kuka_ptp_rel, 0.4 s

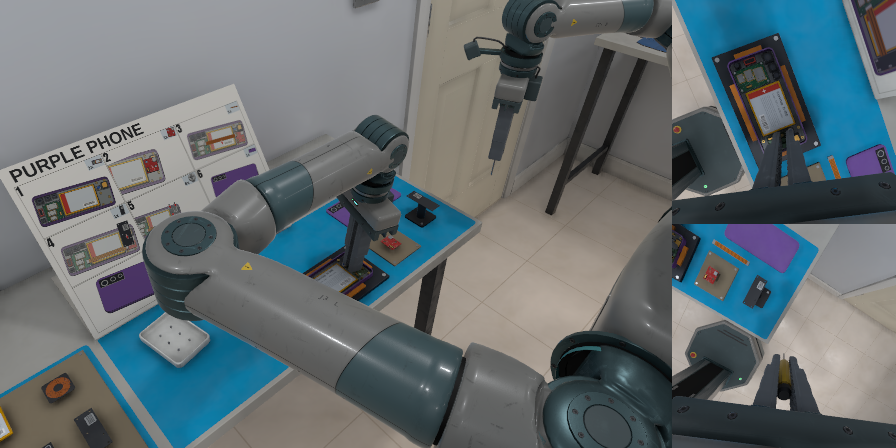R joints 122 57 -102 125 -67 93 -135, 461 -287 1000, 0 0 -100, 36 -93 0, 14. L joints 95 22 -89 114 -91 95 -12, 528 49 878, 10 8 -99, 97 -25 8, 8. Torso joints 581. Base. Camera 83 537 1545, 53 -53 -66, -70 -71 0

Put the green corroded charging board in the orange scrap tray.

R: GRIP(0.1)
L: PTP_REL {A1 0.25, A2 -0.54, A3 0.12, A4 -0.85, A5 0.98, A6 0.87, A7 5.65}
L: GRIP(6.5)
